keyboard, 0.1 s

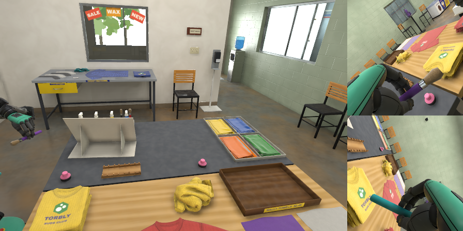R -674 520 589, 55 78 -31, 80 -39 45, 11, tips 15 34 124, 23 61 125, 6 60 125, -10 42 56, -22 42 51. L -730 556 907, 35 93 -11, -88 37 29, 10, tips 16 -35 124, 23 -61 125, 7 -61 124, -10 -43 56, -22 -41 51. Base. Camera 806, 2 41 91, 100 -4 0

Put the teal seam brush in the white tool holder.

R> x11 L> x10 B -6 21 -0.5
